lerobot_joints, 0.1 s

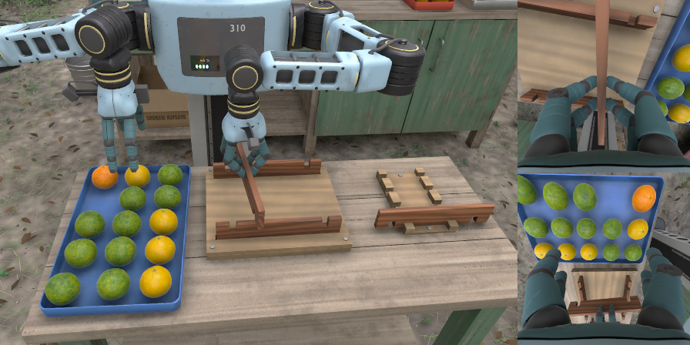R joints 97 57 -75 122 -76 105 67, 383 -191 203, 0 0 -100, -100 0 0, 112, tips 19 -66 131, 19 66 131, -19 66 131, -19 -66 131. L joints 94 26 -86 113 -85 95 6, 374 35 131, 0 2 -100, 15 -99 -2, 5, tips 19 8 130, 19 -13 131, -19 -14 131, -19 8 131. Torso joints 642. Base. Camera 1055 -17 692, -76 9 -65, 10 99 3
{"right_j1.pos": 96.8, "right_j2.pos": 56.5, "right_j3.pos": -75.2, "right_j4.pos": 121.6, "right_j5.pos": -76.0, "right_j6.pos": 105.2, "right_j7.pos": 67.2, "right_grip.pos": 100, "right_thumb_x.pos": 18.6, "right_thumb_y.pos": -65.9, "right_thumb_z.pos": 131.2, "right_index_x.pos": 18.6, "right_index_y.pos": 65.7, "right_index_z.pos": 131.2, "right_middle_x.pos": -18.6, "right_middle_y.pos": 65.7, "right_middle_z.pos": 131.2, "right_ring_x.pos": -18.6, "right_ring_y.pos": -65.7, "right_ring_z.pos": 131.2, "left_j1.pos": 93.6, "left_j2.pos": 26.4, "left_j3.pos": -85.9, "left_j4.pos": 113.4, "left_j5.pos": -85.0, "left_j6.pos": 95.1, "left_j7.pos": 5.6, "left_grip.pos": 5, "left_thumb_x.pos": 18.6, "left_thumb_y.pos": 8.4, "left_thumb_z.pos": 130.4, "left_index_x.pos": 18.6, "left_index_y.pos": -13.2, "left_index_z.pos": 130.9, "left_middle_x.pos": -18.6, "left_middle_y.pos": -13.6, "left_middle_z.pos": 130.7, "left_ring_x.pos": -18.6, "left_ring_y.pos": 8.1, "left_ring_z.pos": 130.9, "t1.pos": 642.0, "forward.pos": 0.0, "left.pos": 0.0, "turn_left.pos": 0.0}

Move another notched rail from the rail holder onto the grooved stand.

{"right_j1.pos": 96.8, "right_j2.pos": 56.5, "right_j3.pos": -75.1, "right_j4.pos": 121.6, "right_j5.pos": -75.9, "right_j6.pos": 105.1, "right_j7.pos": 67.3, "right_grip.pos": 100, "right_thumb_x.pos": 18.6, "right_thumb_y.pos": -65.8, "right_thumb_z.pos": 131.2, "right_index_x.pos": 18.6, "right_index_y.pos": 65.7, "right_index_z.pos": 131.2, "right_middle_x.pos": -18.6, "right_middle_y.pos": 65.7, "right_middle_z.pos": 131.2, "right_ring_x.pos": -18.6, "right_ring_y.pos": -65.7, "right_ring_z.pos": 131.2, "left_j1.pos": 92.7, "left_j2.pos": 19.9, "left_j3.pos": -86.5, "left_j4.pos": 109.5, "left_j5.pos": -86.5, "left_j6.pos": 93.9, "left_j7.pos": 0.6, "left_grip.pos": 0, "left_thumb_x.pos": 18.6, "left_thumb_y.pos": -10.7, "left_thumb_z.pos": 120.4, "left_index_x.pos": 18.6, "left_index_y.pos": 17.9, "left_index_z.pos": 112.2, "left_middle_x.pos": -18.6, "left_middle_y.pos": 17.3, "left_middle_z.pos": 112.3, "left_ring_x.pos": -18.6, "left_ring_y.pos": -19.8, "left_ring_z.pos": 112.9, "t1.pos": 642.0, "forward.pos": 0.0, "left.pos": 0.1, "turn_left.pos": 0.0}
